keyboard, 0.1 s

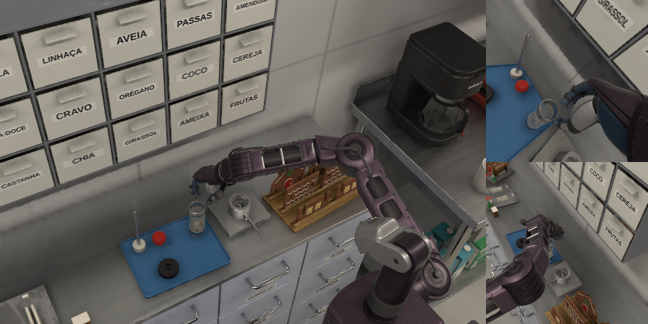R -33 1175 957, -5 100 -3, -80 -2 60, 24, tips 12 21 104, 20 57 105, 6 58 105, -9 34 56, -18 33 50. Base. Camera 1322, 5 73 68, 100 -6 0

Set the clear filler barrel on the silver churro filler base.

> a3 f2 s2 q2
